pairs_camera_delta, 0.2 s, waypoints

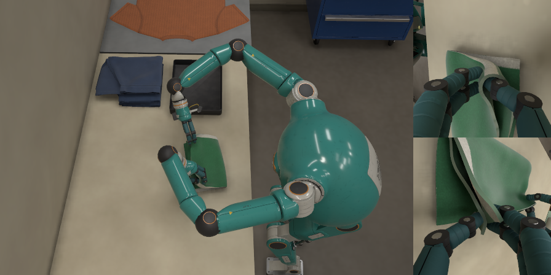R -67 9 1926, 25 93 28, 28 21 -94, 1, tips 0 -6 146, 12 12 148, -12 13 148. L -24 171 1836, 50 46 73, -86 38 35, 0, tips 0 9 147, 12 -7 147, -12 -7 148. Base. Camera 1651, 0 -58 -81

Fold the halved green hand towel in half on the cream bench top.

R: position x=+11 y=-10 z=-3 rotation rx=-2.7 ry=+0.7 rz=-1.1 grip=-1 thumb thumb_x=+0 thumb_y=+18 thumb_z=-10 index index_x=+0 index_y=-16 index_z=-7 middle middle_x=+0 middle_y=-16 middle_z=-7 | L: position x=+1 y=-6 z=+2 thumb thumb_x=+0 thumb_y=-13 thumb_z=-6 index index_x=+0 index_y=+9 index_z=-4 middle middle_x=+0 middle_y=+11 middle_z=-5
